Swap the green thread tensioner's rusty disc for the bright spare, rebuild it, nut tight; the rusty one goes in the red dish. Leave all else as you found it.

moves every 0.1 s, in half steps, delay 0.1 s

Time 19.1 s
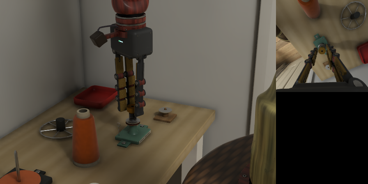C522 R493604482500600500449500586033e520453421

R499496498500580500500
R499498498500534500500
hold
hold
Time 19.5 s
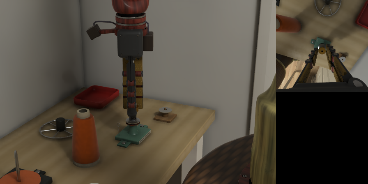C522 R493604482500600500504500600030e520453421

R501496497
hold
hold
R501496497500492500500
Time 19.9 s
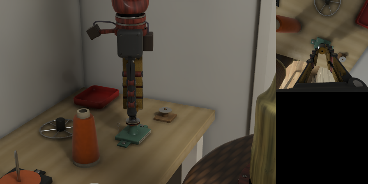C522 R493604482500600499504501600024e520453421

R501496497500450500500
R501496497500404500500
R501496497502376499500
R501496497502370499500
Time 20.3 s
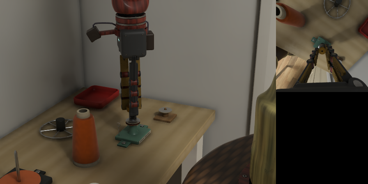C522 R493604482500600499473501596024e520453421

R501496497500370500500
R502496499500370500500
R502496499500370500500
R502496499500370500500
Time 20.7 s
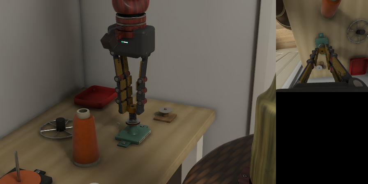C522 R493604482500600500413500549024e521453421

R499496498502370499500
R499496498502368499500
R499496498502368499500
R499496498501370497500
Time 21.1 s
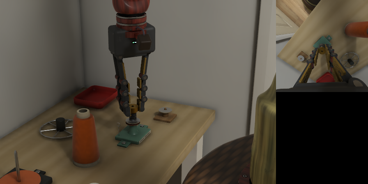C522 R494604482500600500407500463024e521453421

R499496498501370497500
R499496498502370499500
R499496498502368499500
R499496498502368499500
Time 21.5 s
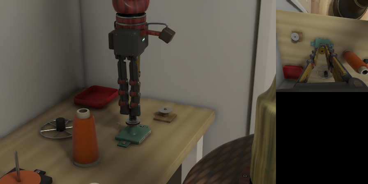C522 R493604482500600500482500402024e521453421

R499496498502370499500
R499496498502370499500
R498496496502370499500
R500496496502370499500
